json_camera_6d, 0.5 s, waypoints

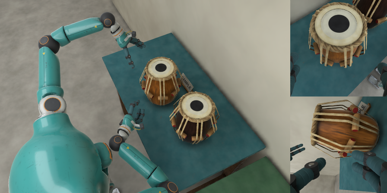R -31 55 1149, 41 -66 64, 25 75 61, 43, tips 0 -30 146, 12 29 147, -12 30 147. L -41 -217 1179, 58 61 55, -32 79 -53, 126, tips 0 75 145, 12 -74 146, -12 -74 147. Base. Camera 1919, -7 -58 -81
{"right": {"position": [-0.031, 0.055, 1.149], "rotation": [0.879, 0.089, -0.469, 0.251, 0.749, 0.613], "gripper": 0.043, "thumb": [0.000, -0.030, 0.146], "index": [0.012, 0.029, 0.147], "middle": [-0.012, 0.030, 0.147]}, "left": {"position": [-0.041, -0.217, 1.179], "rotation": [0.750, -0.127, -0.649, -0.323, 0.786, -0.527], "gripper": 0.126, "thumb": [0.000, 0.075, 0.145], "index": [0.012, -0.074, 0.146], "middle": [-0.012, -0.074, 0.147]}, "base": [0.000, 0.000, 0.000]}

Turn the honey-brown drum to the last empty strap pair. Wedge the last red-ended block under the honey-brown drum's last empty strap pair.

{"done": true}
